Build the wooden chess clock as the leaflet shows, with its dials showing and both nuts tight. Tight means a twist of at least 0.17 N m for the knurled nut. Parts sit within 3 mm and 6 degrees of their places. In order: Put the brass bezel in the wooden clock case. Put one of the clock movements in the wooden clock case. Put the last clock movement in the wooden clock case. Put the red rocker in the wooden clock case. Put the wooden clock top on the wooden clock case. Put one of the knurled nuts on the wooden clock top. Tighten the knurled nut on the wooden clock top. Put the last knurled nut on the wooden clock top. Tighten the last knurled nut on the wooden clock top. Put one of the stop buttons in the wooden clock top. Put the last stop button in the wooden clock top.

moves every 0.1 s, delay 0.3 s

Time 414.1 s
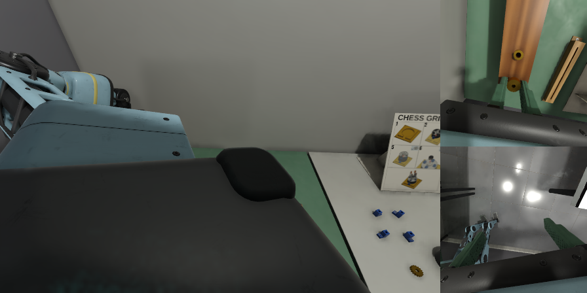C540 R612551135501600500534499406110e545511099 L411629399500600500485500401024e404535332 E570540

L500501499501555500500
L500501499501555500500e496508496
L500501500500555500500
L500501500500555500500e497508497
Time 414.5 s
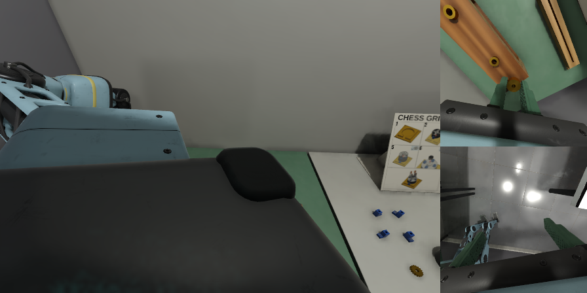C540 R612551135501600500534499406110e545511099 L411629399500600500417500444024e402539331 E570540

L500501499500555500500
L500501499500555500500e498507497
L500501499500555500500
L500501499500555500500e498507497
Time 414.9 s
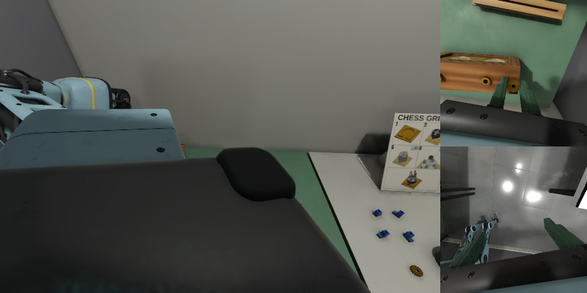C540 R612551135501600500534499406110e545511099 L411630399501600500403500524024e401542329 E570540

L500501499500555500500
L500501500500555500500
L500501500500556500500e499506498
L500501499500556500500
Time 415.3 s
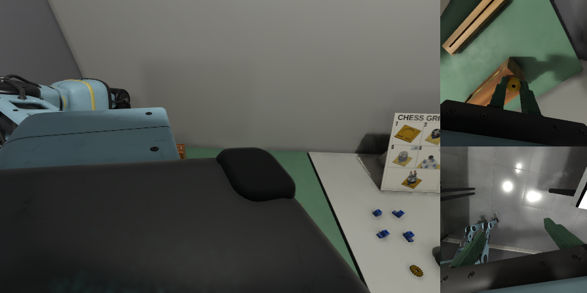C540 R612551135501600500534499406110e545511099 L411629399501600500452500587024e400545328 E570540

L500501499501555500500
L500501499500555500500e499505499
L500501500500556500500
L500501500500555500500e499505499
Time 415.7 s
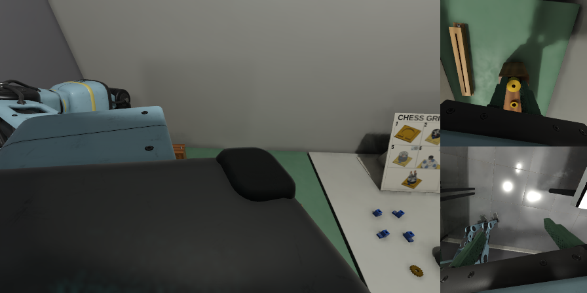C540 R612551135501600500534499406110e545511099 L411629399500600500532500595024e399547328 E570540

L500501500500552500500
L500501499500533500500
hold
hold
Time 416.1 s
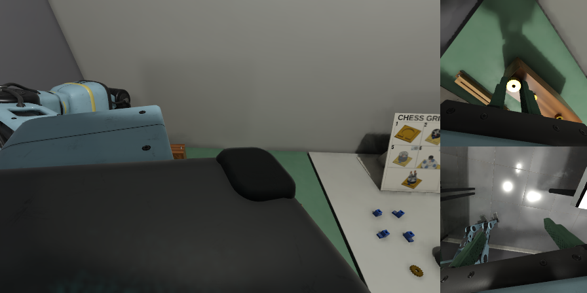C540 R612551135501600500534499406110e545511099 L411630399501600500591499541024e399549327 E570540

L500501500500500500500
hold
L500501500500496500515
L500501499500476500509e500501500
L500500500500454500500
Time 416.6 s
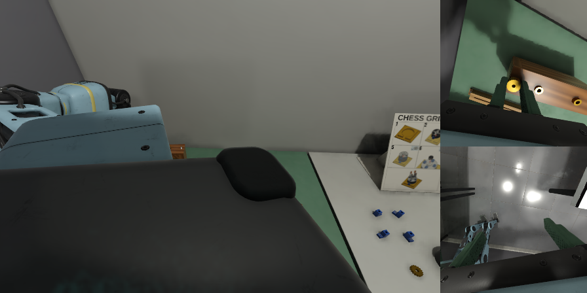C540 R612552135501600500534499406110e545511099 L412630399501600500599499513024e399549327 E570540

L500499501500444500500e501498501
L500500501500443500500
L501500500500444499500
L500500500500444499500e500497501
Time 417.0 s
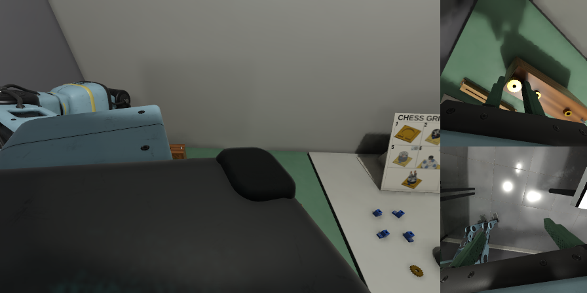C540 R612551135501600500534499406110e545511099 L411630399500600500589500546033e399548327 E570540

L500500500500443500500
L500500500500443500500e501497501
L500500500499442500500
L500500500499441499500e501496501
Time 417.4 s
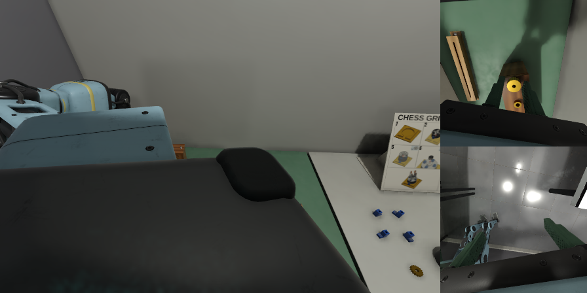C540 R612551135501600500534499406110e545511099 L411630399501600500524499597033e399547328 E570540

L500500500500441500500
L499500500500441500500e501494501
L500500500500440500500
L500499500500440500500e502494502
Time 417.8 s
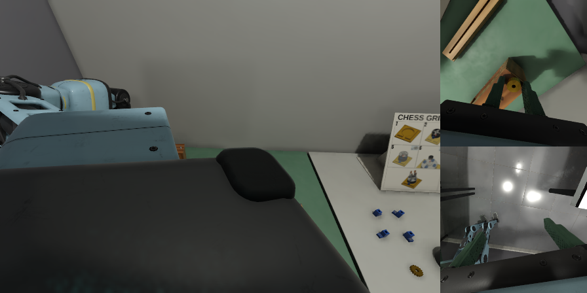C540 R612551135501600500534499406110e545511099 L411630399501600500441501581033e400545329 E570540

L501500500500441500500
L501500500500440500500e502494503
L500500500499440500500
L500500500500440499500
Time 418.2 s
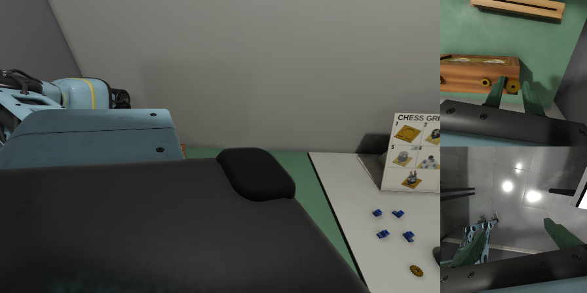C540 R612551135501600500534499406110e545511099 L411630399500600500400500505033e401542330 E570540

L499500500500440500500e504492503
L500499500500440500500
L501500500500440500500e505491505
L500500500500440500500
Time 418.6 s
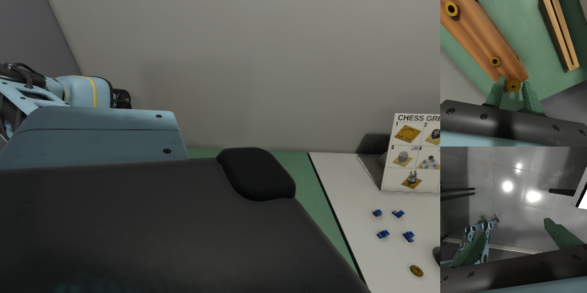C540 R612551135501600500534499406110e545511099 L412630399501600500434501425033e403538331 E570540

L500500500500456499500
L500500500500480499500
L500500500500495500500
hold
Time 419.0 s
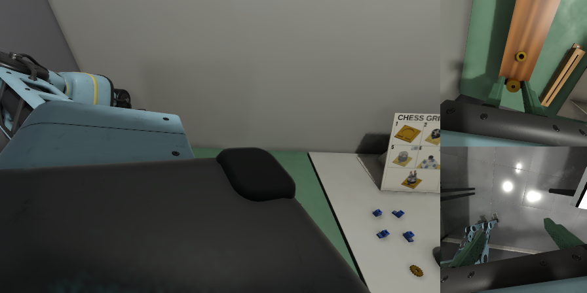C540 R612551135501600500534499406110e545511099 L411630399500600501517501402033e405534333 E570540

hold
L500500500500504500484
L500500500500523500500e496507497
L500500500500544500500
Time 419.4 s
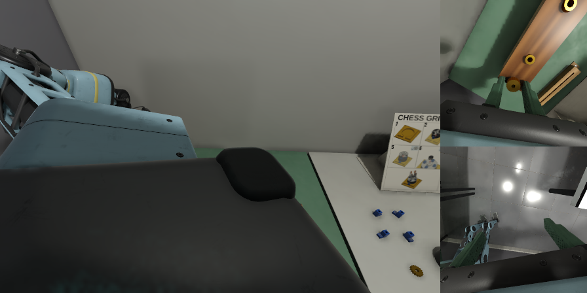C540 R612551135501600500534499406110e545511099 L411630399500600501535501406033e405533334 E570540

L500500500500553500500e494511495
L500500500500554500500
L500500500500555500500
L500500500500555500500e496509495
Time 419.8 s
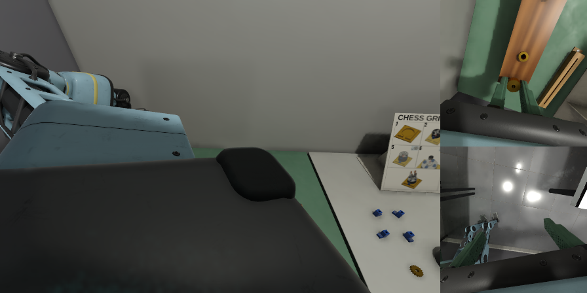C540 R612551135501600500534499406110e545511099 L411630399501600500502500400024e404535333 E570540

L500500500501555500500
L500500500501555500500e496509495
L500500500501555500500
L500500500500555500500
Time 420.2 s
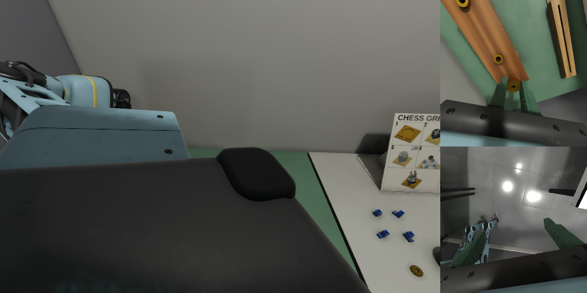C540 R612551135501600500534499406110e545511099 L411630399501600500428500430024e402539331 E570540

L500500500500555500500e497507497
L500500500501555500500
L500500500501555500500e497507496
L500501500500555500500
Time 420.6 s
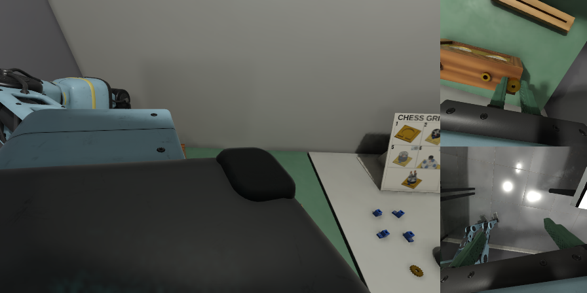C540 R612551135501600500534499406110e545511099 L411630399501600500400501505024e401542330 E570540

L500501500500555500500e499506498
L500501500501555500500
L500501500500555500500e499505498
L500501499500555500500
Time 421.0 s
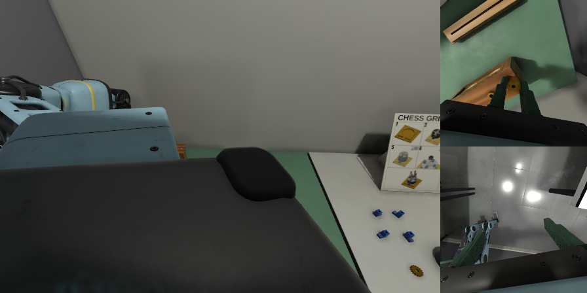C540 R612551135501600500534499406110e545511099 L411630399501600500436500577024e400545329 E570540

L500501499500555500500e499505498
L500501499500554500500
L500501500500555500500e499505498
L500501499500555500500
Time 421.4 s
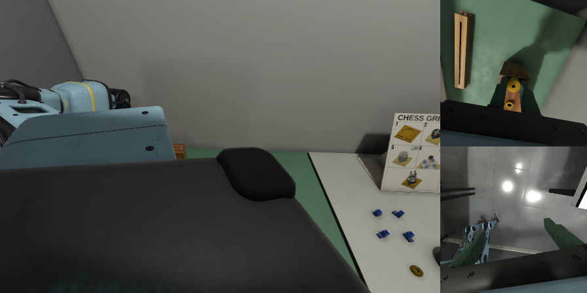C540 R612551135501600500534499406110e545511099 L411630399501600500513500599024e400547328 E570540

L500501499501555500500e499504499
L500501499500551500500
L500501500500532500500
L500501500500511500500
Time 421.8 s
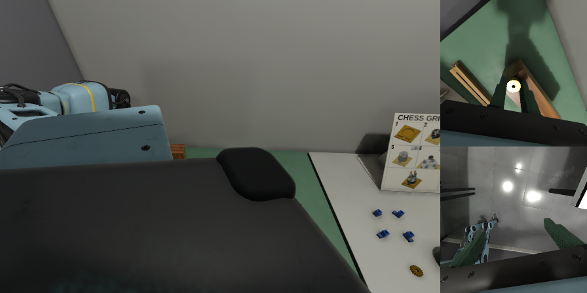C540 R612551135501600500534499406110e545511099 L411630399500600500582500558024e399549327 E570540

hold
hold
L500501499500476500514e499502499
L500501499500452500509
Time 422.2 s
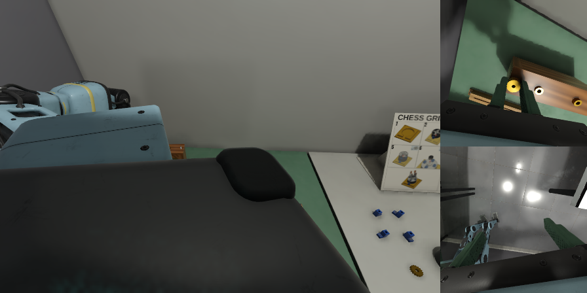C540 R612551135501600500534499406110e545511099 L411630399500600500599499513024e399549327 E570540

L500500500500444500500e500498501
L500499500499443500500
L501499501500443499500
L500500501500443500500e501497501
